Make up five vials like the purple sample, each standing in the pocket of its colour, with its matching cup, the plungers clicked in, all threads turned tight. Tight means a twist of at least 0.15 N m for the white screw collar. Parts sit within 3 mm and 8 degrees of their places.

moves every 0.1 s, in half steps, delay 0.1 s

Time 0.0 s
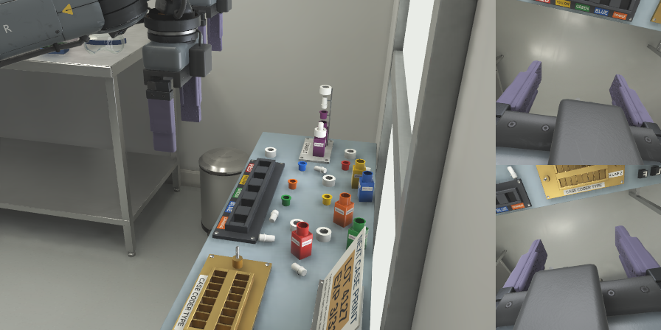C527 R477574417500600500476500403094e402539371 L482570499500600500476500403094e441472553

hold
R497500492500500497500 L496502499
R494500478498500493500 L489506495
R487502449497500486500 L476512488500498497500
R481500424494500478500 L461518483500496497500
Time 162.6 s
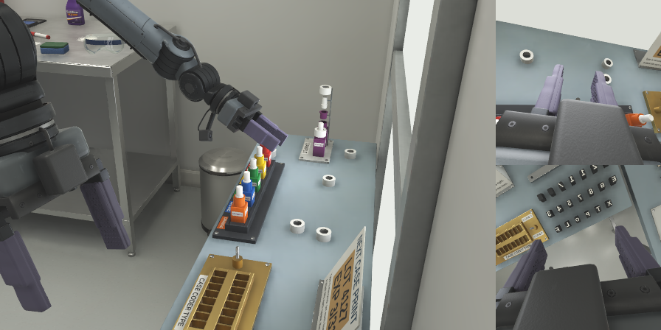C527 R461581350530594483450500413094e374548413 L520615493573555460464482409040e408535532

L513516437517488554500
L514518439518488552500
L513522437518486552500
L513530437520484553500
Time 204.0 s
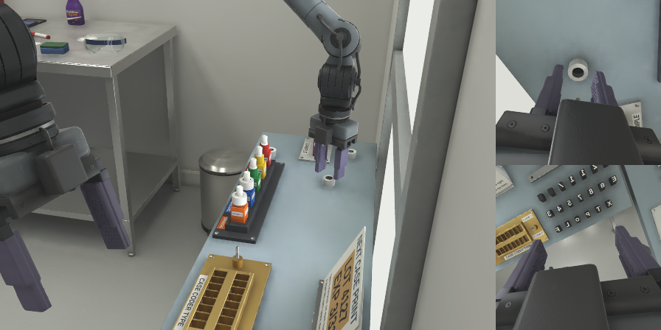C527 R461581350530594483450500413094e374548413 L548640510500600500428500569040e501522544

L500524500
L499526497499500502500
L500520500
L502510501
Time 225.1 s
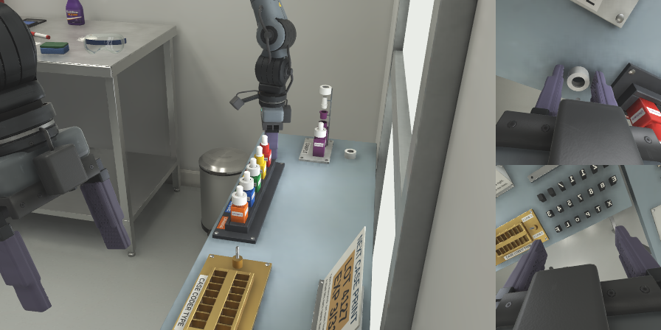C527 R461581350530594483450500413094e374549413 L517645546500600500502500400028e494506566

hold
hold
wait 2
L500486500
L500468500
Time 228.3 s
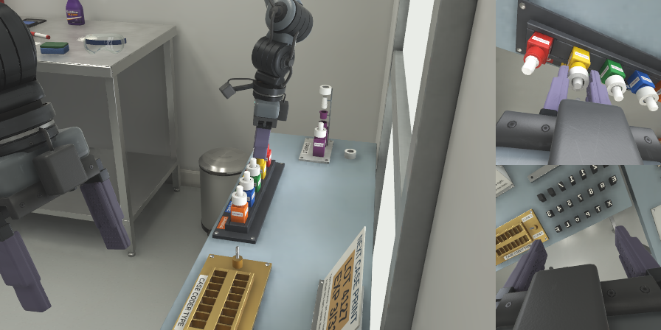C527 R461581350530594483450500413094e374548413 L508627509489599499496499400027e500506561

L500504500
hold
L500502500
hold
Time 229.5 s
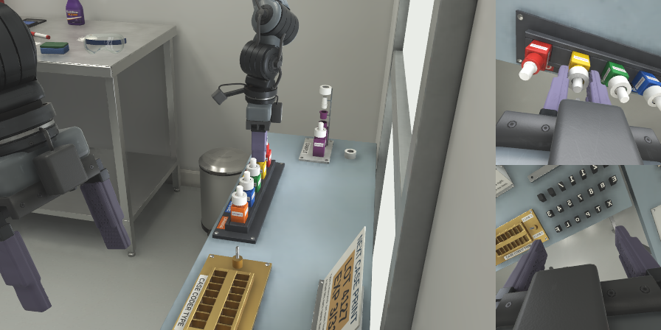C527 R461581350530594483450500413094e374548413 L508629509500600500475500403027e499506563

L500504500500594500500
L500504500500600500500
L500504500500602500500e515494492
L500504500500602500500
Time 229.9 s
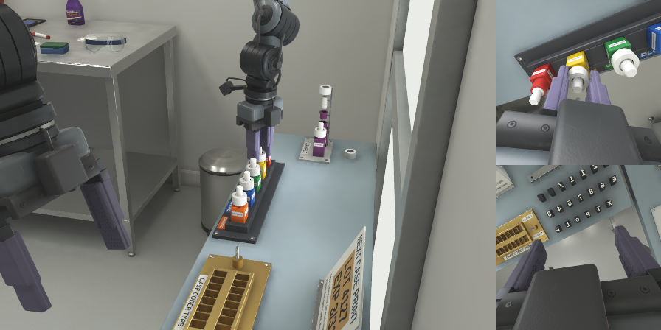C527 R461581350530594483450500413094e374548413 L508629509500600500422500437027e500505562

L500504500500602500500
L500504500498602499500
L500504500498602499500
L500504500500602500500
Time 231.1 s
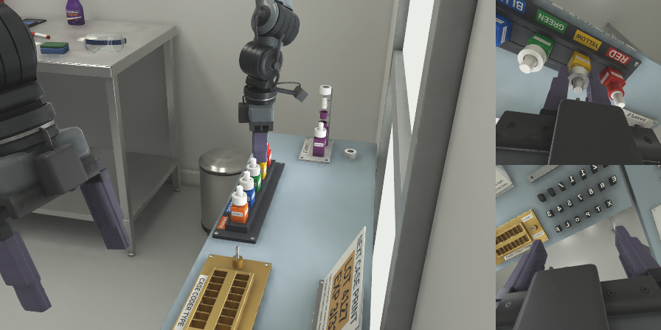C527 R461581350530594483450500413094e374548413 L508629509500600500506500600027e507501558

L499502502500600500500
L500502500502602501500
L500502500502602501500
L499502502502600501500
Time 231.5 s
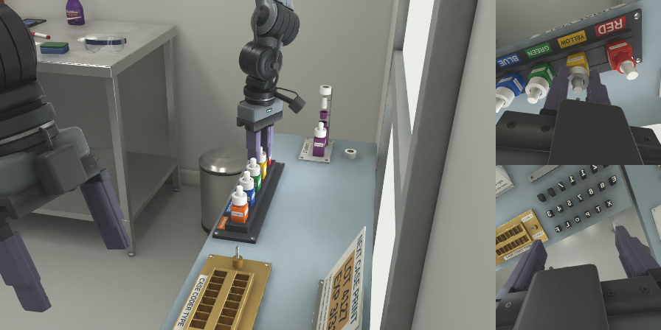C527 R461581350530594483450500413094e374548413 L508629509500600500580500560027e510499555

L499502502500600500500
L499502502500600500500
L501502503502598501500
L501502503502586501500e515494485
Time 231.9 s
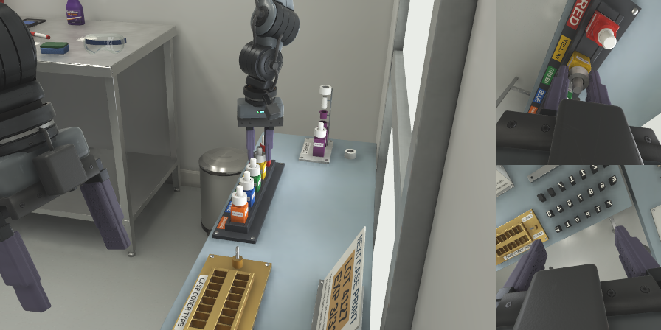C527 R461581350530594483450500413094e374548413 L508629509500600499600500497027e512498554

L501500503503568499500
L501500503501538498500
hold
hold
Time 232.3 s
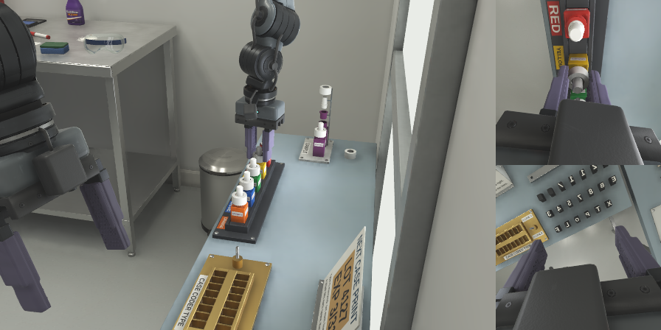C527 R461581350530594483450500413094e374548413 L508629509500600499590499457027e514497553

L500500500502500501500
hold
hold
L499500502500500500510
L499500502500500500509
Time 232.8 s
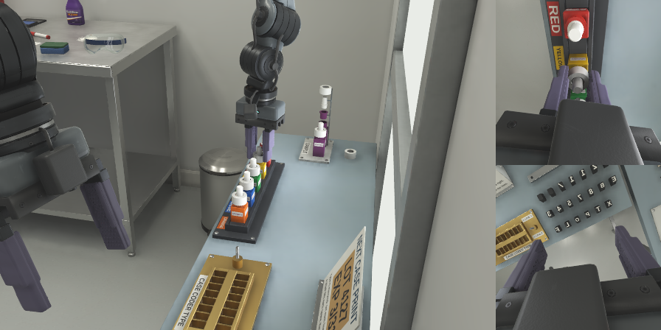C527 R461581350530594483450500413094e374548413 L508629509500600500590500457027e514497552

hold
hold
L501500498501494498500
L501500498500472500500
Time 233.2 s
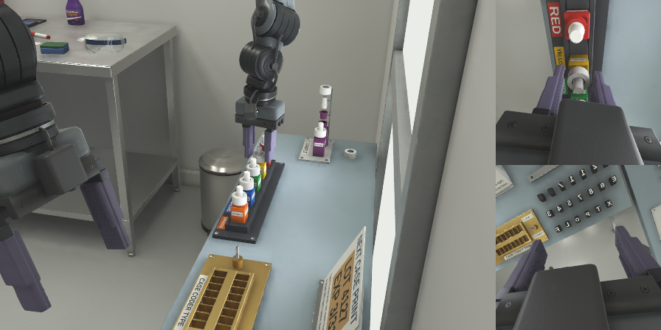C527 R461581350530594483450500413094e374548413 L508629509500600500591500458036e514497553

L500500500500444500500
L501500503502420501500
L500500500500404500500
L501500498500398500500
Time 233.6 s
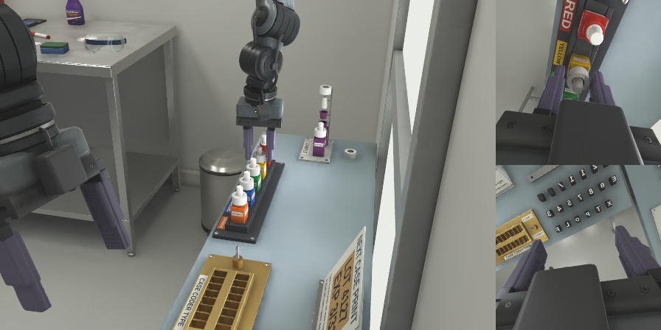C527 R461581350530594483450500413094e374548413 L508629509500600500600500505036e512498554

L500500500500398500500
L500500500500398500500e493504505
L500500500500396500500
L500500500500396500500
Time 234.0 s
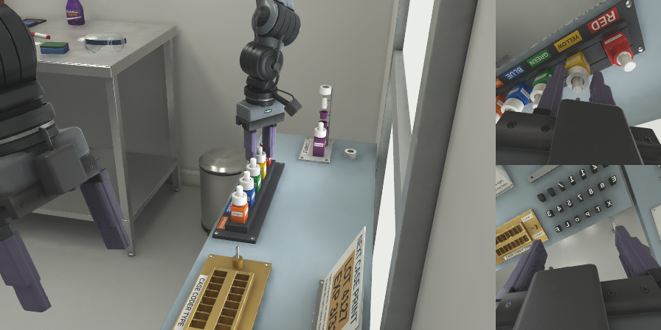C527 R461581350530594483450500413094e374548413 L508629509500600500574500567036e510499556

L498500499500398500500
L500500500500398500500
L500500500500396500500
L500500500500396500500
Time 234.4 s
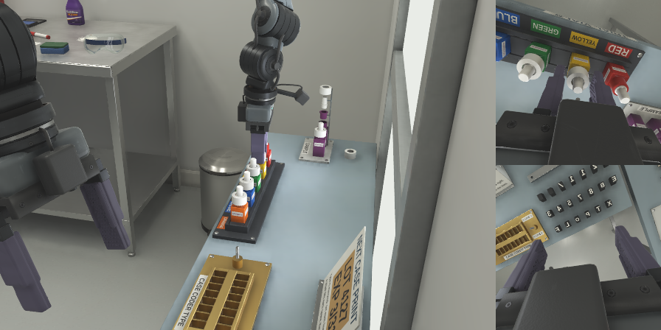C527 R461581350530594483450500413094e374548413 L508629509500600500504500600036e507501558

L500500500502398501500
L500500500502398501500e495506502
L500500500500398500500
L500500500501398498500
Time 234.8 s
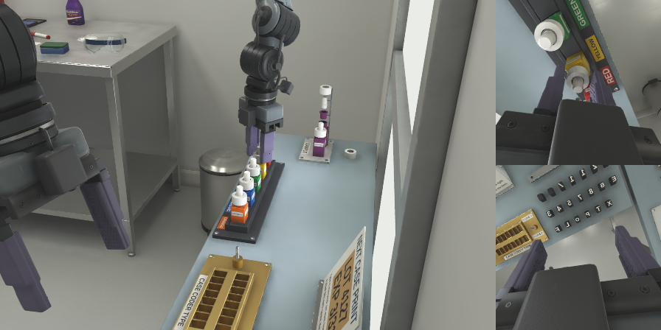C527 R461581350530594483450500413094e374548413 L508629509500600500425500566036e505503559

L500500500500396500500
L499500497500396500500
L500500500500398500500
L500500500500398500500e494504503
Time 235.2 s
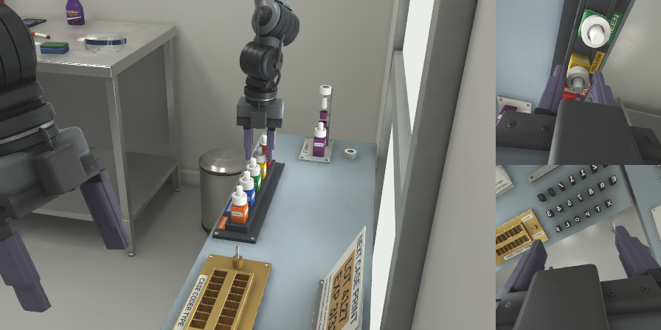C527 R461581350530594483450500413094e374548413 L508629509500600500400500493036e502504561

L500500500500396500500
L502500501500396500500
L497500501500398500500
L500500500500398500500
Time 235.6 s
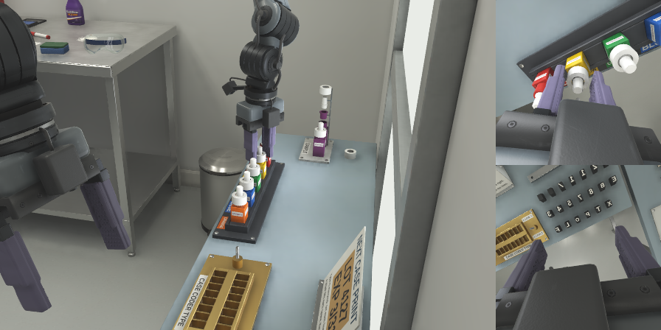C527 R461581350530594483450500413094e374548413 L508629509500600500428500431036e500505562

L501500498500400500500
L500500500500412500500e495504502
L498500499500430500500
L501500498500460500500
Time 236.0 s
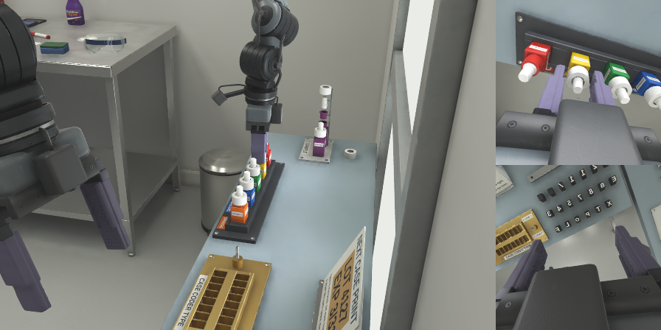C527 R461581350530594483450500413094e374548413 L508629509500600500493500400036e498507563

hold
hold
L499500502500502500479
hold
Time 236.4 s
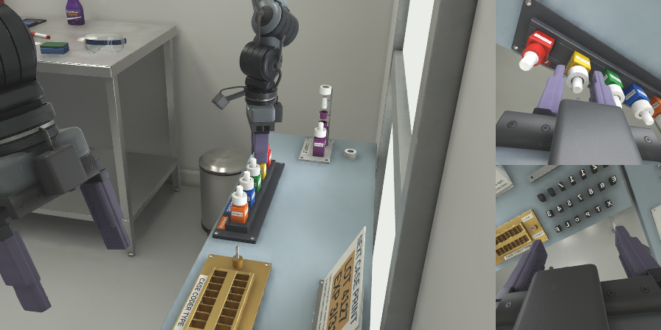C527 R461581350530594483450500413094e374548413 L508629509500600500511500401036e498507563

L500500500500500500500
hold
hold
hold
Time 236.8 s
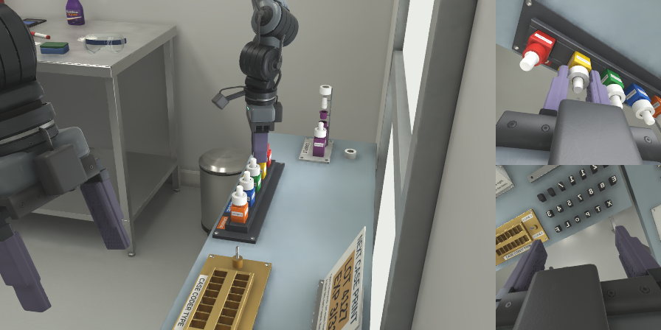C527 R461581350530594483450500413094e374548413 L508629509500600500510500401027e498507563

hold
L500502500
L500504500500504500500
L500504500500528500500
L500504500500556500500
L500504500500582500500
L500504500500598500500
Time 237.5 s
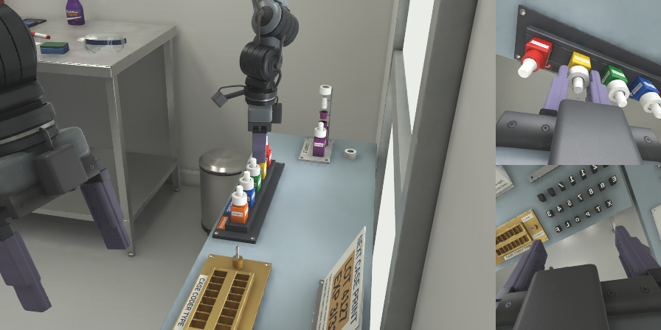C527 R461581350530594483450500413094e374548413 L508629509500600500489500401027e498507563

L500504500500602500500
L500504500500604500500
L500504500500606500500e515492492
L500504500500604500500
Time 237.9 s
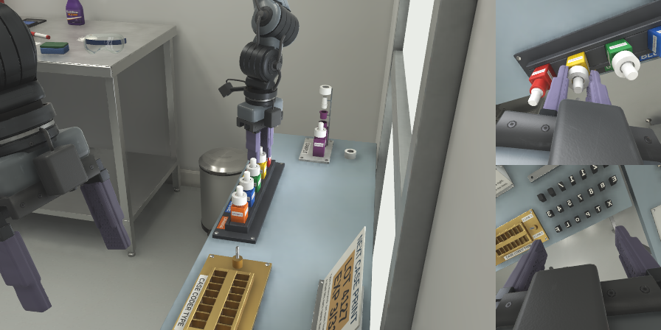C527 R461581350530594483450500413094e374548413 L508629509500600500418500443027e501505561

L500504500499604502500
L498504499499604502500
L498504499500604500500
L498502499500606500500
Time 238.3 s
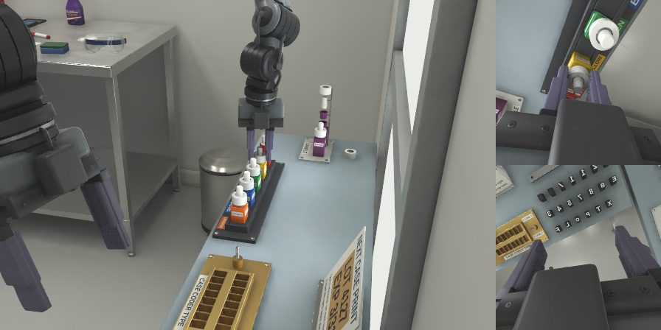C527 R461581350530594483450500413094e374548413 L508630509500600500402500518027e503504560

L497502501500606500500e514492490
L499502502500604500500
L500502500500604500500
L499502502500604500500
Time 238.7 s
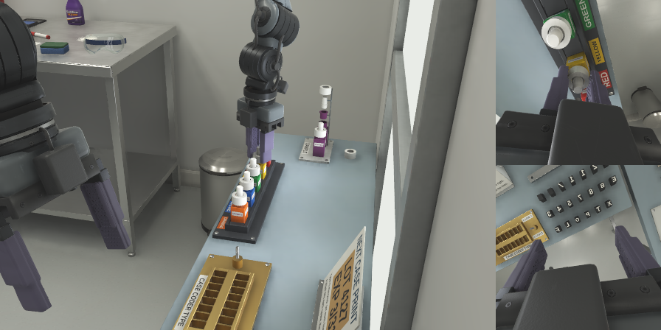C527 R461581350530594483450500413094e374548413 L508630509500600500437500578027e506502559

L499502502502602501500
L499502502502602501500
L499502502500604500500
L499502502500604500500e515492488
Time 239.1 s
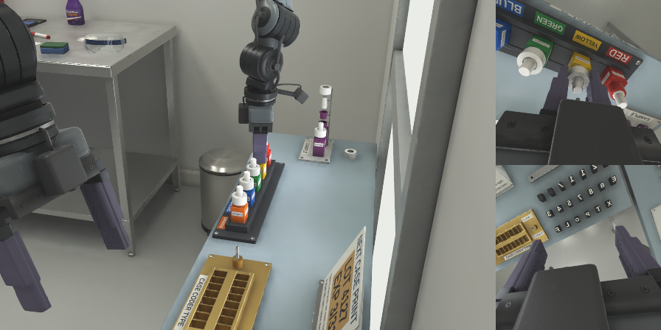C527 R461581350530594483450500413094e374548413 L508630509500600500520500598027e508501557

L499502502502602501500
L499502502502604501500
L499502502500604500500
L499500502500602500500
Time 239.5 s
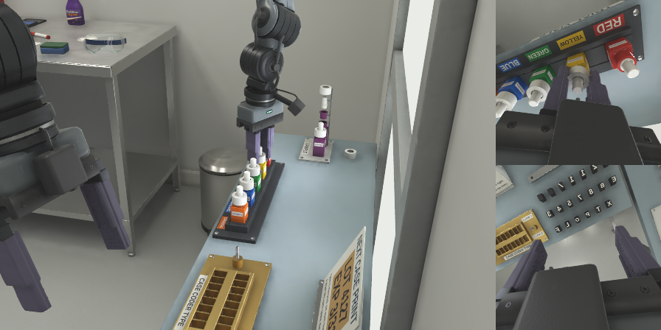C527 R461581350530594483450500413094e374548413 L508630508500600500578500562027e511499555

L501500503501602498500
L501500503501602498500
L500500500500590500500e515494485
L501500498500572500500
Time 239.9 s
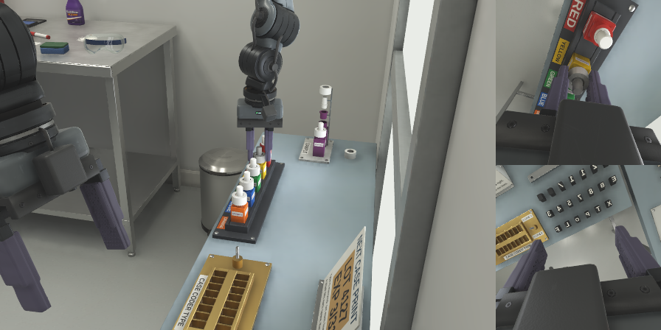C527 R461581350530594483450500413094e374548413 L508630509500600500600500490027e512498553

L501500498500544500500
L500500500500518500500
hold
hold
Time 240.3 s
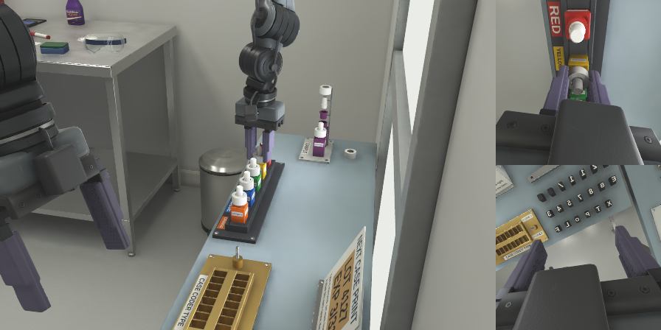C527 R461581350530594483450500413094e374548413 L508630509500600500591500459027e514497552

L500500500500504500510
L500500500500504500509
hold
hold
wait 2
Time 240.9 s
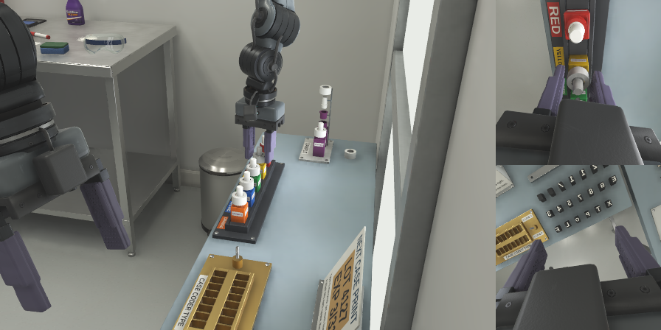C527 R461581350530594483450500413094e374548413 L508630509500600500591500458036e514497552

L500492500
L500478500
L505462503500490500504
L512452506502476501500
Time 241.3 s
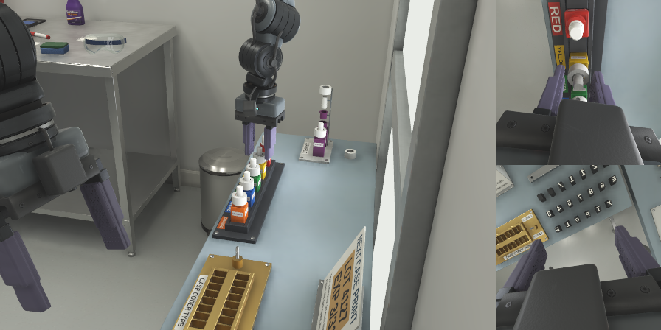C527 R461581350530594483450500413094e374548413 L509625509501600500592499460036e514494554

L526456516503452499500
L540472523504420497500
L546488529504402497500
L546494529505398496500
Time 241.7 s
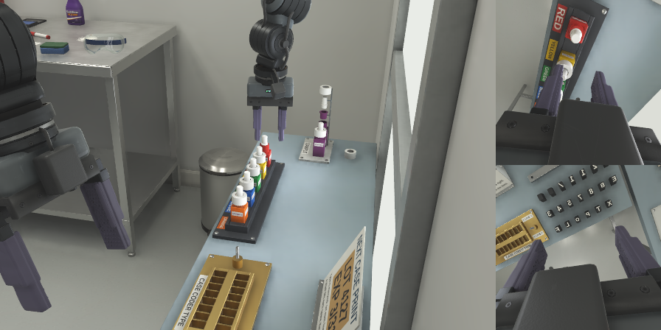C527 R461581350530594483450500413094e374548413 L515619513501600502600499503040e512490559

L541496526505398494500
L539498525505398494500e503496499
L538498522504398493500
L537498519503398490500
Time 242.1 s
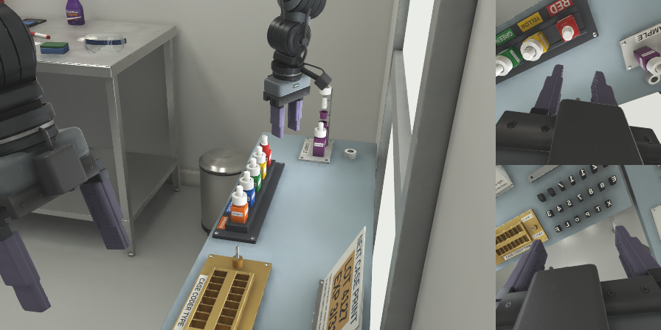C527 R461581350530594483450500413094e374548413 L525618519502600507561493579040e511489560

L532500521504398488500
L532500521504398488500
L533500519502398488500
L533500519503398486500
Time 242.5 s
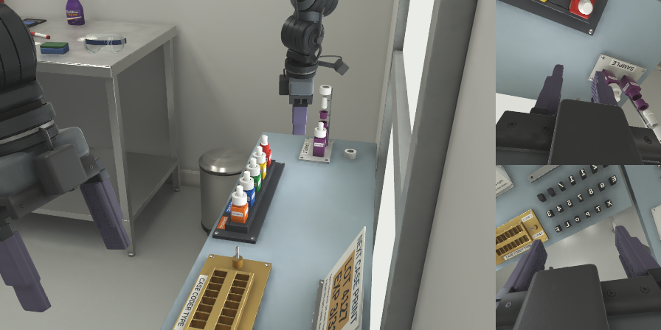C527 R461581350530594483450500413094e374548413 L533618524503599511486489598040e511491560

L531502518503398486500
L529502518501398485500e504506493
L531500518502398483500
L531502518502398483500
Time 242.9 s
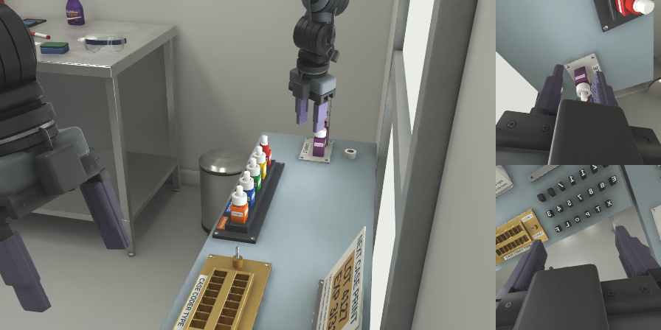C527 R461581350530594483450500413094e374548413 L539618528504599515426493567040e511492559

L529504518501400480500
L529502518501400480500
L531502518499400479500
L533504519500400478500
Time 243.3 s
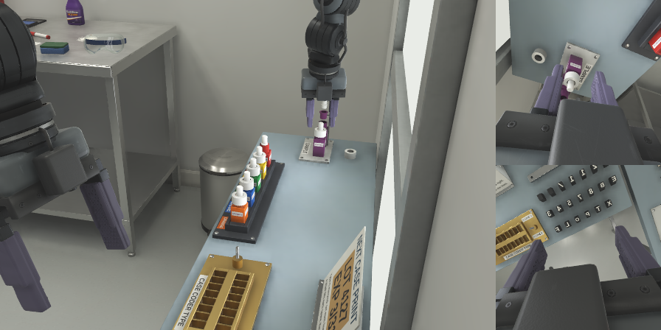C527 R461581350530594483450500413094e374548413 L545618532505598519400506496040e511495558

L530504520500400478500
L531504518500400475500e504512488
L531506518500400475500
L533506519500400473500
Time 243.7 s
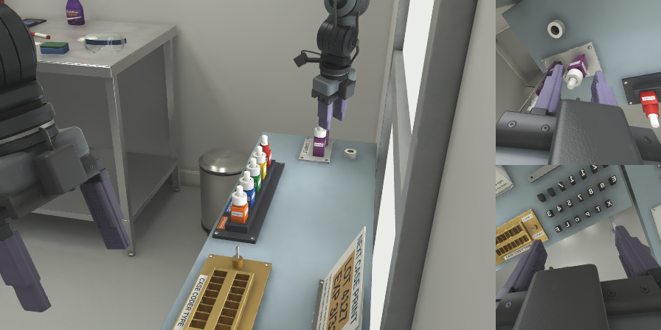C527 R461581350530594483450500413094e374548413 L553620537506597524441523422040e511499555

L532508521500400473500
L532510521499402472500
L535512520498402470500
L535516520499402468500
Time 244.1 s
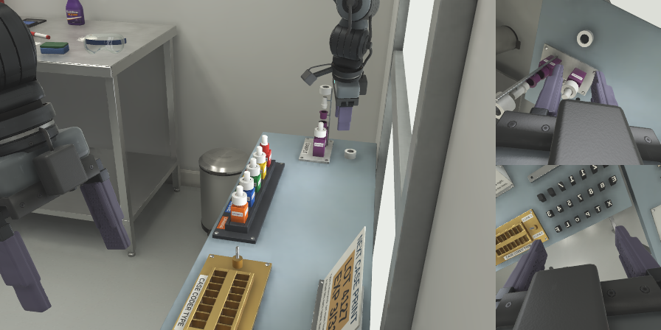C527 R461581350530594483450500413094e374548413 L560621541507596528507527404040e510503553

L531522518499404468500
L527532517499406468500e503532463
L520542510497408467500e494546461
L513552500495410466500e472564463
